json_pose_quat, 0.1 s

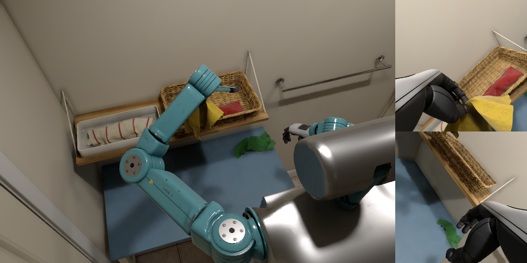R 387 -158 429, 0 0 -100, 95 33 1, 44, tips 15 17 124, 21 76 125, 4 77 125. L 500 175 666, 4 0 -100, -100 2 -4, 0, tips 16 -42 122, 22 -57 124, 3 -56 124. Base. Camera -164 346 1386, 60 -14 -79, -27 -96 -3
{"right": {"position": [0.387, -0.158, 0.429], "rotation": [0.001, 0.581, 0.814, 0.003], "gripper": 0.044, "thumb": [0.015, 0.017, 0.124], "index": [0.021, 0.076, 0.125], "middle": [0.004, 0.077, 0.125]}, "left": {"position": [0.500, 0.175, 0.666], "rotation": [0.013, -0.701, 0.713, -0.015], "gripper": 0.000, "thumb": [0.016, -0.042, 0.122], "index": [0.022, -0.057, 0.124], "middle": [0.003, -0.056, 0.124]}, "base": [0.000, 0.000, 0.000]}

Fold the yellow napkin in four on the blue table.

{"right": {"position": [0.385, -0.158, 0.428], "index": [0.021, 0.077, 0.125]}, "left": {"position": [0.475, 0.175, 0.656], "rotation": [0.007, -0.701, 0.713, -0.009], "thumb": [0.020, -0.072, 0.105], "index": [0.019, -0.035, 0.114], "middle": [0.005, -0.046, 0.119]}}
